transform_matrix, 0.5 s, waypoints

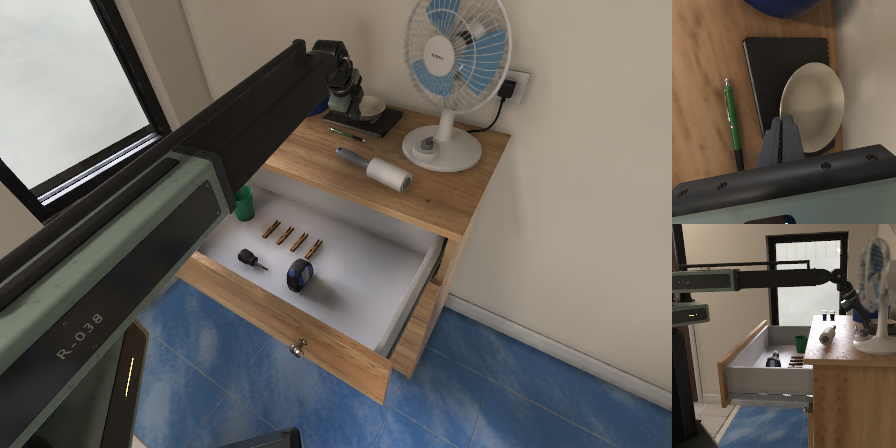R 639 797 227, 36 44 -82, 53 63 57, 2. Camera 395 -87 724, 13 68 -72, 97 -23 -4
matrix: -0.769 0.529 0.358 0.639 0.639 0.631 0.441 0.797 0.008 0.568 -0.823 0.227; gripper: 0.002

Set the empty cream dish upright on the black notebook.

matrix: -0.770 0.529 0.358 0.640 0.639 0.630 0.442 0.798 0.008 0.569 -0.823 0.220; gripper: 0.000
